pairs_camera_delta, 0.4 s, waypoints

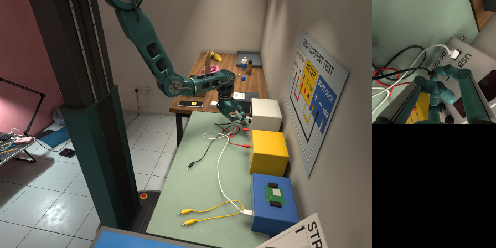R 270 -4 1091, 64 71 30, 74 -47 -48, 20, tips 0 29 104, 11 6 148, -11 6 149. Base. Camera 629, -2 -84 -54

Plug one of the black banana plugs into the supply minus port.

position x=+5 y=+0 z=-1 rotation rx=+0.0 ry=+0.0 rz=-0.1 grip=-15 thumb thumb_x=+0 thumb_y=+0 thumb_z=+0 index index_x=-15 index_y=-8 index_z=-10 middle middle_x=+15 middle_y=-9 middle_z=-10 | base forward=+0 left=+0 turn_left=+0.0
